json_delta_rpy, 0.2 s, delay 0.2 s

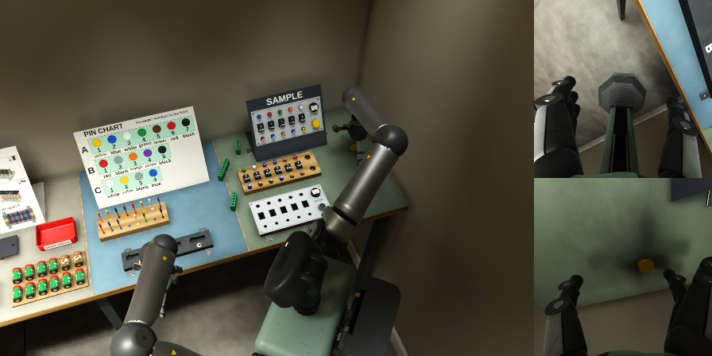R 111 -785 917, -5 -3 -100, 47 -88 0, 121, tips 0 -70 146, 23 103 129, 0 68 148, -23 102 130. L 484 22 947, 0 0 -100, 0 -100 0, 126, tips 0 76 145, 23 -74 147, 0 -74 147, -23 -74 147. Base. Camera -42 483 2385, 23 -55 -80, -92 -38 0

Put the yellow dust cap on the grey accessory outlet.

{"right": {"position": {"x": 1.2, "y": -4.9, "z": -1.5}, "rotation": {"roll": 0.0, "pitch": -0.6, "yaw": 0.5}, "grip": 0.74, "thumb": {"thumb_x": 0.0, "thumb_y": 3.4, "thumb_z": 0.6}, "middle": {"middle_x": 0.0, "middle_y": -7.7, "middle_z": 0.4}}}
